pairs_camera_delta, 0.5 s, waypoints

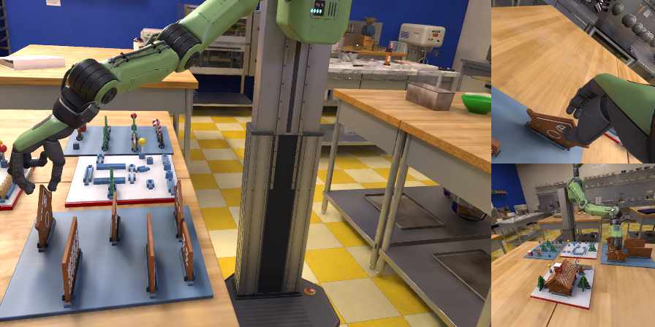R -389 41 781, -8 93 36, -96 2 -27, 22, tips 15 28 124, 23 66 126, 6 66 125, -10 40 66. Base. Camera 471, 8 -93 -36

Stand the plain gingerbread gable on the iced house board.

position x=-2 y=+13 z=+6 rotation rx=-1.0 ry=+0.0 rz=-0.2 grip=+1 thumb thumb_x=+0 thumb_y=+0 thumb_z=+0 middle middle_x=+0 middle_y=-1 middle_z=+1 ring ring_x=+0 ring_y=+0 ring_z=+0 | base forward=+0 left=+0 turn_left=+0.0
